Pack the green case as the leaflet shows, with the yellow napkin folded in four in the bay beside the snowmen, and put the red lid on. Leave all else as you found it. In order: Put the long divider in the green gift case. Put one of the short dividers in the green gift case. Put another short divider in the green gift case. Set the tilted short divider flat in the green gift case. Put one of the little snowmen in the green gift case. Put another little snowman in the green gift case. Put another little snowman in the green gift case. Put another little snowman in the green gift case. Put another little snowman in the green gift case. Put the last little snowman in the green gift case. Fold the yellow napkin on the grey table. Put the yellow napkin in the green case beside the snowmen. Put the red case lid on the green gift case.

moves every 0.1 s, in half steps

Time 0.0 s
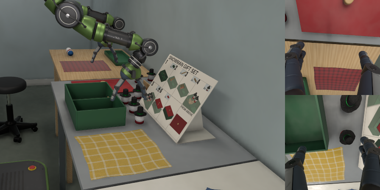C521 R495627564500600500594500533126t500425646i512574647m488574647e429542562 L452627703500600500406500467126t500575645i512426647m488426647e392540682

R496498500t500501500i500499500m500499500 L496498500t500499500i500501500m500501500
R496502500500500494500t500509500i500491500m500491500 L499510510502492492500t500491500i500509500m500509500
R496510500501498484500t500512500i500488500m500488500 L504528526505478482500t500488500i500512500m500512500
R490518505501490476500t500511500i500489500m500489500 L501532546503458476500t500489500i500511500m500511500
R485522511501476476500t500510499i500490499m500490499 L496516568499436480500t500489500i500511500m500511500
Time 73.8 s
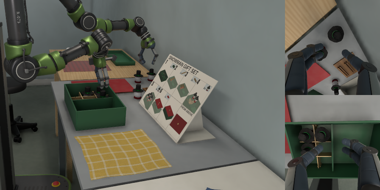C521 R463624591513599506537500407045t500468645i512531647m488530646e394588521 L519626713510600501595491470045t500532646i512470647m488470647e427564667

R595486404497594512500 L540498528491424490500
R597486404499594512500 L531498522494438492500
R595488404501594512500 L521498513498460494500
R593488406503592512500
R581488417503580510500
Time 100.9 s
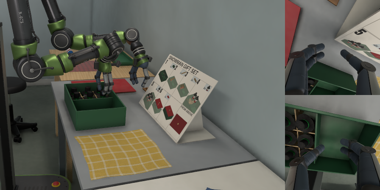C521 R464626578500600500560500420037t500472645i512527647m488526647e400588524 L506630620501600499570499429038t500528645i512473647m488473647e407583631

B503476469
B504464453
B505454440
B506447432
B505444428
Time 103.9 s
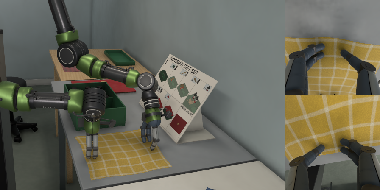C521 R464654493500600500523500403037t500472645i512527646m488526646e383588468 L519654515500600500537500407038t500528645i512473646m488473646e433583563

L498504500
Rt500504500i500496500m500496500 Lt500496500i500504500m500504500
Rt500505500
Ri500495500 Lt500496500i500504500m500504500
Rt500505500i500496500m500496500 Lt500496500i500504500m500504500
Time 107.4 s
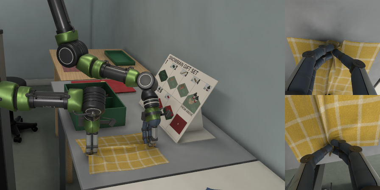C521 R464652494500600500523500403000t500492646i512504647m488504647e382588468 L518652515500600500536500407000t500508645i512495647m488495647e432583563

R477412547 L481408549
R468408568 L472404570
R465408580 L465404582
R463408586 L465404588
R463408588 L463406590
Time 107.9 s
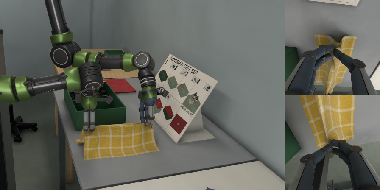C521 R459635506500600500523499403000t500492646i512504647m488504647e379588469 L514635527500600499536499407000t500508645i512495647m488495647e424586568

R463408588 L463406592
R463410588 L463408590
R465418580 L467416582
R470430568 L470428570
R478454543 L481450547
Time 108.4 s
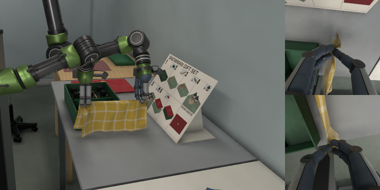C521 R453618523500600499523499403000t500492646i512504647m488504647e382588471 L507618544501600499537499407000t500508645i512495647m488495647e418587572

R487476523 L490470527
hold
L498494504
hold
hold
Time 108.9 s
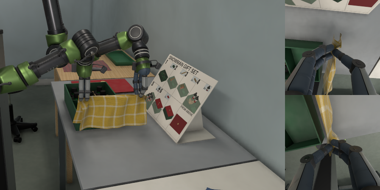C521 R451615526500600500523500403000t500492646i512504647m488504647e383587472 L506615547500600500536500407000t500508645i512495647m488495647e418587573

hold
hold
hold
R505524480506498502500 L505520482506500502500
R512548459512498503500 L514544461512500505500
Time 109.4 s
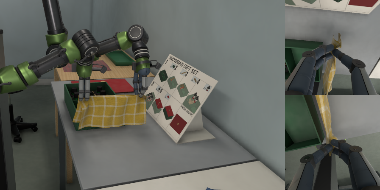C521 R452615526500600500523500403000t500492646i512504647m488504647e383587472 L506616547500600500537500407000t500508645i512495647m488495647e418587573

R520566433518500507500 L522560437518500507500
R527570414522500507500 L531564418520500507500
R532566404523500509500 L535562408522500507500
R534562400523500509500 L536558404522500507500
R536558400523500509500 L536554404522500507500
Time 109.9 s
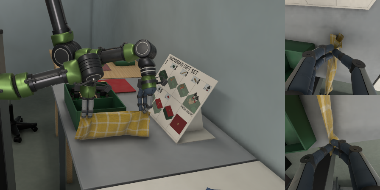C521 R457628511495599514523515404000t500492646i512504647m488504647e380588469 L512628532494599514536515408000t500508645i512495647m488495647e428585567

R534556402525500509500 L537552406522500507500
R533556408523500509500 L533552412522500507500
R529558416523500509500 L529554418522500507500
R526560424520500507500 L528554426520500507500
R522560431518500507500 L526556432516500507500
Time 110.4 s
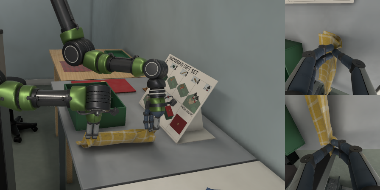C521 R464639494489595529521531407000t500492646i512505647m488504647e387587467 L518639515489595529535532412000t500508645i512495647m488495647e442578555

R520558439514500505500 L523554441514500505500
R517554447510500503500 L519550451510500503500
R513548455508500504500 L516544457508500502500
R512540461t500522488m500484492 L512536465
R510528465502500500500t500513492i500491494m500492495 L510524469t500487493i500508495m500509495
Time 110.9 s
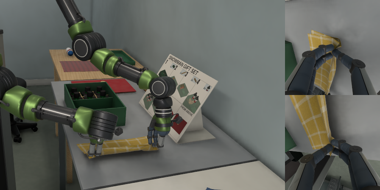C521 R467649484486592537520539410000t500493646i512505647m488504647e396585464 L522649505485592537533540415000t500508645i512495647m488495647e453568544

R508516471496500498500t500496498i500507498m500507499 L511514475496500498500t500504499i500493499m500493499
R506506474494500496500t500484500i500517500m500518500 L509504477494500496500t500515500i500483500m500483500
R507502476492500496500t500482501i500519500m500520501 L509500479492500496500t500518501i500481500m500481500
R509500477492500496500t500484501m500516501 L505498480490500497500i500485501
R509498477490500497500t500494500i500507500m500507500 L505498480490500497500t500506500i500493500m500493500
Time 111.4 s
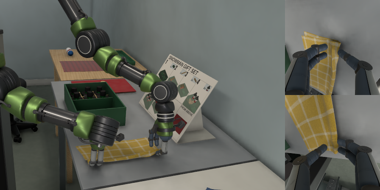C521 R469651479487593534521536409028t500477645i512522646m488522647e398585463 L524651500487593534534537413028t500523645i512478646m488478646e456565541

R509498477490500497500 L507498480490500495500i500498500m500498500
R507498480490500497500 L507498480492500496500
R503498486494500496500 L503498486494500496500
R502500492 L502498492
hold
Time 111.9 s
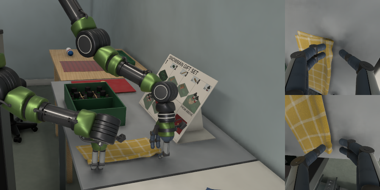C521 R471651475489595529522531407032t500475645i512524646m488524646e398585462 L526651496489595529535531412031t500524645i512476646m488476646e457565540

hold
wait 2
R498498502
L498480502500502500500
L496448502
L492418502498516500500
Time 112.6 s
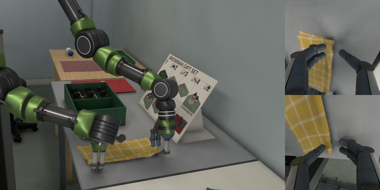C521 R471651475489595529522531407032t500475645i512524646m488524646e398585462 L526647496489595529534531411031t500524645i512476646m488476646e456565541

L484404505498542500500
L477412509496566502500
L471430512496582502500
L471450512494590504500t500505500i500495500m500495500
L471466512494592504500
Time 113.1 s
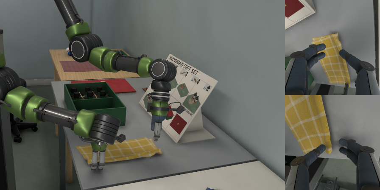C521 R471651475489595529522531407032t500475645i512524646m488524646e398585462 L522632498502596528490528405035t500526645i512474646m488474646e449571545

L471478512496594504500
L471484512496594504500
L471488512496594502500
L469490514494594498500
L469492514494596492500
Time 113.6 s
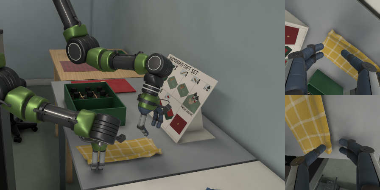C521 R471651475489595529522531407032t500475645i512524646m488524646e398585462 L517630500517597519435526429041t500529645i512471646m488471646e446574548

L467496514491596482500
L467498514491596477500
L467500516492594470500
L469500514496592468500
L469500514500590466500
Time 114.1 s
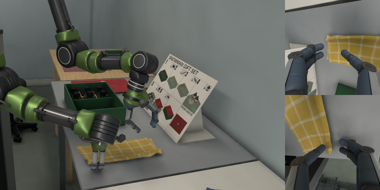C521 R471651475489595529522531407032t500475645i512524646m488524646e398585462 L511629502539592496410538479041t500529645i512471646m488471646e435581555

L471500512504586466500
L473500514510582467500
L475500511514578471500
L475500511519574475500
L477500509521570477500
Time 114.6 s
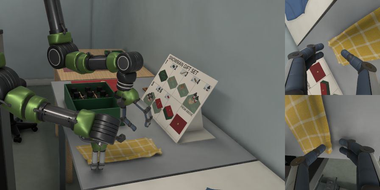C521 R471651475489595529522531407032t500475645i512524646m488524646e399585462 L507629504550584477422555530041t500529645i512471646m488471646e424585561

L477500509525566481500
L479498509527566482500
L479498509529566486500
L480498509525556489500
L486500507518536493500
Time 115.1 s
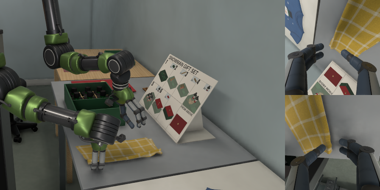C521 R471651475489595529522531407032t500475645i512524646m488524646e399585462 L503629505547583471449553568041t500529645i512471646m488471646e419586563

hold
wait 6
R498500502
hold
hold
L492498502512522499500
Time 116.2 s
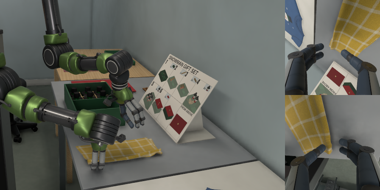C521 R471651475489595529522531407032t500475645i512524646m488524646e399585462 L502630506547583471453552571041t500529645i512471646m488471646e418586563

L486498505524544499500
L480496507536564500500
L479496509540574502500
L477496509542580506500
L477498509543582510500
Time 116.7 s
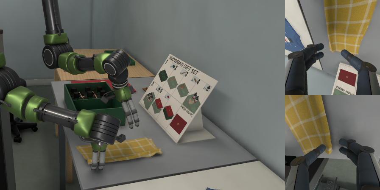C521 R471651475489595529522531407032t500475645i512524646m488524646e399585462 L499629507535589473485534593041t500529645i512471646m488471646e418586562

L477498509543586514500
L477498509541586516500
L477498511537588516500
L477498511533590516500
L475498511525592513500
